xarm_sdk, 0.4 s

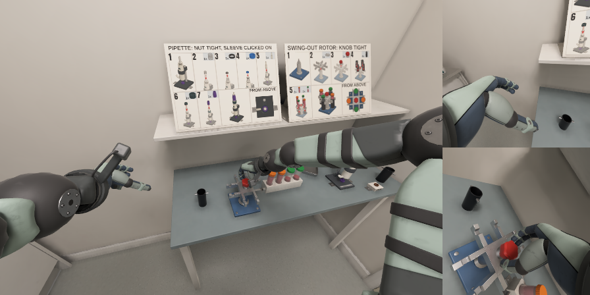R 525 -207 148, 0 0 -100, 95 32 0, 40, tips 13 13 104, 20 65 105, 5 65 106, -8 34 56. L 426 132 341, 43 -48 -77, -74 -67 0, 72, tips 12 3 105, 20 -81 105, 5 -81 105, -8 -34 56. Base. Head -12 35. Camera 140 -19 611, 80 -17 -58, -21 -98 0
right.set_servo_cartesian([525.4, -207.0, 147.7, -179.9, -0.1, 108.4])
right.set_gripper_position(417)
right.move_thumb(12.8, 13.0, 104.2)
right.move_index(19.9, 64.9, 105.2)
right.move_middle(5.1, 65.3, 105.5)
right.move_ring(-8.2, 33.8, 55.7)
left.set_servo_cartesian([425.7, 132.4, 341.5, 179.7, -39.8, -47.4])
left.set_gripper_position(758)
left.move_thumb(12.1, 3.3, 104.6)
left.move_index(19.9, -81.1, 105.5)
left.move_middle(5.4, -81.2, 105.4)
left.move_ring(-8.3, -34.0, 55.5)
base.move(0.0, 0.0, 0.0)
head.move(-12.0, 35.1)

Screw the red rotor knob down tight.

right.set_servo_cartesian([523.4, -205.3, 147.3, -179.9, -0.1, 108.2])
right.set_gripper_position(359)
right.move_thumb(12.8, 18.5, 104.2)
right.move_index(19.9, 62.4, 105.2)
right.move_middle(5.1, 62.3, 104.5)
right.move_ring(-8.2, 33.8, 55.1)
left.set_servo_cartesian([425.6, 132.5, 341.5, 179.6, -39.9, -47.4])
left.move_thumb(12.2, 3.3, 104.6)
left.move_index(19.9, -81.1, 105.4)
left.move_middle(5.4, -81.4, 105.4)
left.move_ring(-8.3, -34.0, 55.6)
base.move(-0.1, 0.0, 0.0)
head.move(-12.1, 35.2)
